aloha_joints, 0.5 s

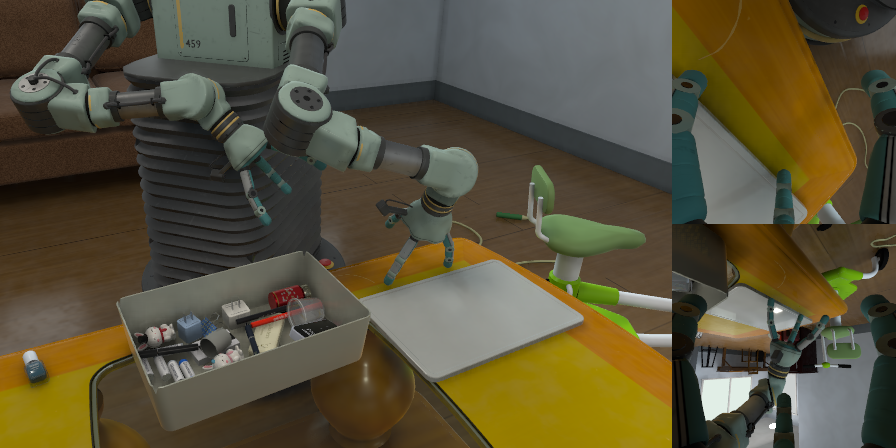R joints 65 2 -95 115 -148 60 126, 270 236 624, -8 72 -69, -90 25 36, 142, tips 0 -82 147, 71 41 147, -71 41 147. L joints 70 7 115 102 -59 -99 -37, 206 466 493, -30 -30 -91, -64 -64 43, 142, tips 0 82 147, 71 -41 147, -71 -41 147. Torso joints 111. Camera 1197 599 1062, -85 -25 -46, -29 96 2
[1.221, 0.129, 2.015, 1.784, -1.022, -1.720, -0.651, 1.00, 0.000, 0.082, 0.147, 0.071, -0.041, 0.147, -0.071, -0.041, 0.147, 1.131, 0.037, -1.665, 2.015, -2.576, 1.054, 2.197, 1.00, 0.000, -0.082, 0.147, 0.071, 0.041, 0.147, -0.071, 0.041, 0.147, 0.111]

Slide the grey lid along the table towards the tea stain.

[1.365, 0.090, 1.861, 2.046, -1.115, -1.831, -0.779, 1.00, 0.000, 0.082, 0.147, 0.071, -0.041, 0.146, -0.070, -0.041, 0.147, 1.131, 0.036, -1.665, 2.015, -2.576, 1.054, 2.197, 1.00, 0.000, -0.082, 0.147, 0.071, 0.041, 0.146, -0.071, 0.041, 0.147, 0.111]
